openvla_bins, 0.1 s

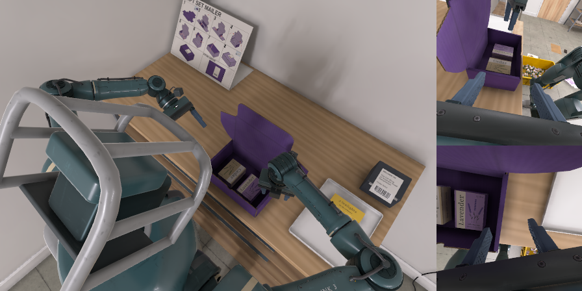R 188 159 908, 9 50 86, 94 26 -24, 63. L -86 -48 981, 64 76 8, -68 62 -38, 80. Base. Camera 1811, -2 -55 -84

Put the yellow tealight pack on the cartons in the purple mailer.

143 139 119 124 116 110 146 128 128 128 128 128 128 186 128 128 128
